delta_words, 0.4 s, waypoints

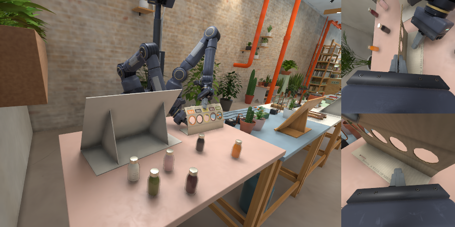R 168 385 885, 81 53 -25, -29 0 -96, 0. L 224 268 926, -14 65 -75, -41 65 64, 2. Base. Camera 403, 3 33 94, 100 -9 0

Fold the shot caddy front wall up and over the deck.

R left 2 down 6 away 1 tipleft 1 L right 2 down 6 near 4 tipnear 15 tipright 9 close 2
